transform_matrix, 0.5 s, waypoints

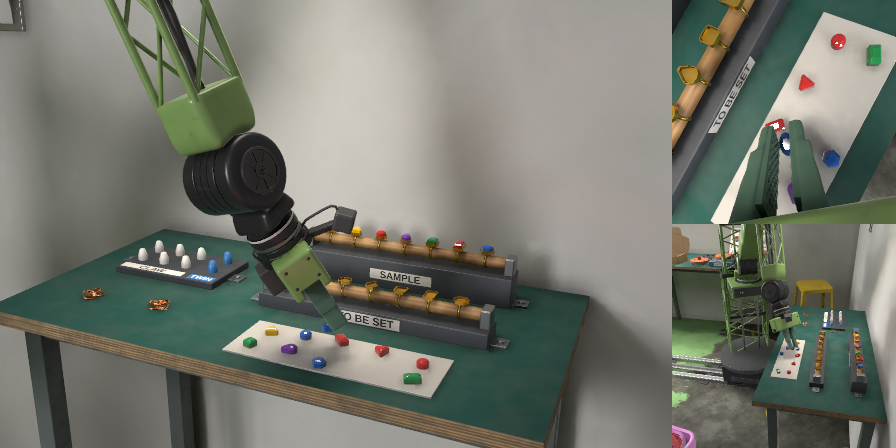R 894 0 38, 50 15 -85, 21 -98 -5, 12. Camera 816 -832 432, 8 95 -30, 100 -9 0
matrix: 0.838 0.205 0.505 0.894 0.149 -0.977 0.150 0.000 0.524 -0.051 -0.850 0.038; gripper: 0.012

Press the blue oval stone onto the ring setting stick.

matrix: 0.867 -0.287 0.409 0.864 -0.255 -0.958 -0.130 0.100 0.429 0.009 -0.903 0.078; gripper: 0.000
